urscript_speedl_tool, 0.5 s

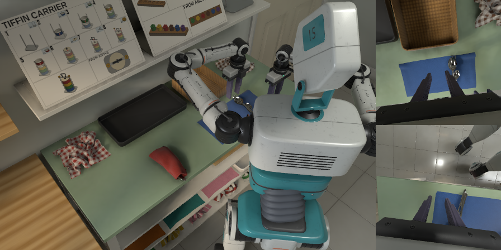R 421 1092 1180, 0 100 0, -77 0 -63, 42. L 219 1048 1163, 0 100 0, 76 0 65, 44. Base. Camera 1942, 0 74 67, 100 0 0

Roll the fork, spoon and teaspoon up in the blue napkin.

speedl(in_tool([-0.006, 0.007, 0.000, 0.00, 0.00, -0.03]), a=5) # right
rq_move(170) # right
speedl(in_tool([0.004, -0.008, 0.000, 0.00, 0.00, -0.02]), a=5) # left
rq_move(166) # left
set_base([0.000, 0.000, -0.007])
